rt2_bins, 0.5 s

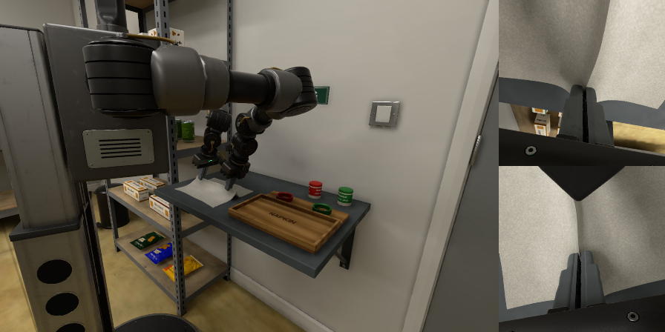R 392 139 40, -15 38 -91, 93 36 0, 2. L 326 306 40, -15 38 -91, -93 -37 0, 2. Base. Camera 71 -685 377, 43 86 -27, 90 -44 3

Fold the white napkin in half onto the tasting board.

0 129 127 148 128 128 128 254 129 127 148 128 128 128 248 128 128 128
